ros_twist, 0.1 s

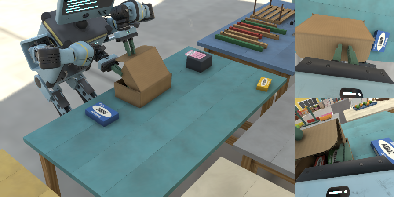R 551 -88 152, 96 -4 -27, -4 -100 -3, 2. L 543 0 232, 37 -3 -93, -9 -100 -1, 19. Base. Camera 1654 -1157 990, -55 63 -54, 76 65 -1

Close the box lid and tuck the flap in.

right_twist: {linear: {x: 0.000, y: 0.000, z: 0.000}, angular: {x: 0.00, y: 0.00, z: 0.00}}
right_gripper: {position: 0.000}
left_twist: {linear: {x: 0.000, y: -0.004, z: -0.019}, angular: {x: 0.00, y: 0.00, z: 0.00}}
left_gripper: {position: 0.018}
cmd_vel: {linear: {x: 0.000, y: 0.000}, angular: {z: 0.00}}
